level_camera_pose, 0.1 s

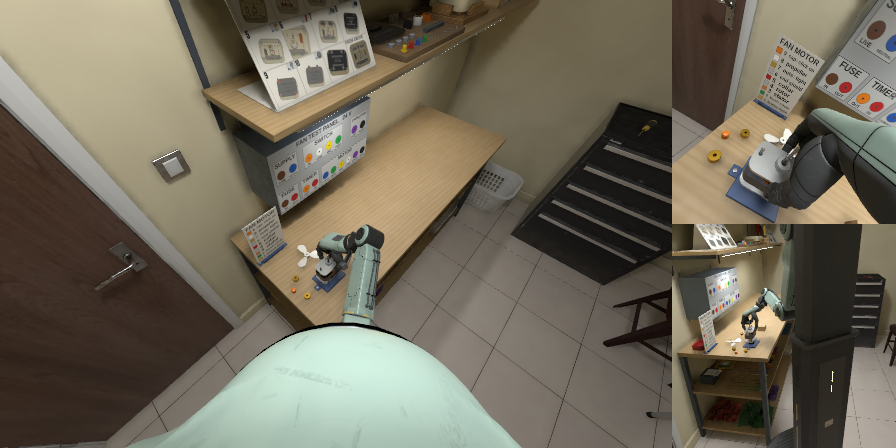R -27 856 485, -10 99 -9, -74 -1 68, 35, tips 19 19 149, 19 93 150, 8 52 90, -13 48 80. Base. Head 5 52. Camera 978, 0 79 61, 100 0 0
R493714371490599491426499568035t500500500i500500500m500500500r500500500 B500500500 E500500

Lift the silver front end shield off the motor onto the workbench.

R493714371490599491426499568018t501515498i502484498m500499496r500500496 E501500
